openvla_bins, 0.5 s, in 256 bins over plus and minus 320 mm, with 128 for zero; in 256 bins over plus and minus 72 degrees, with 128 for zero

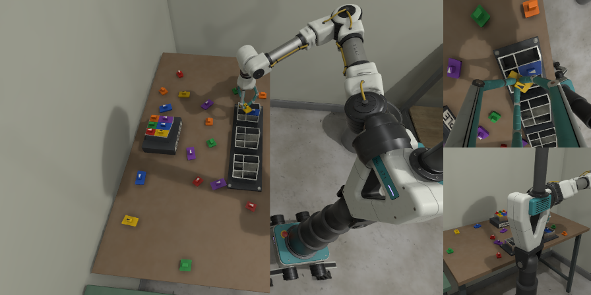R 118 -214 1242, 4 51 86, 61 67 -42, 9, tips 0 -9 198, 11 6 199, -11 6 199. Base. Camera 1946, 0 -50 -86

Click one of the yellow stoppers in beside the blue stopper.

139 141 126 125 96 71 0 128 128 128 128 128 128 128 128 128 128 128 128
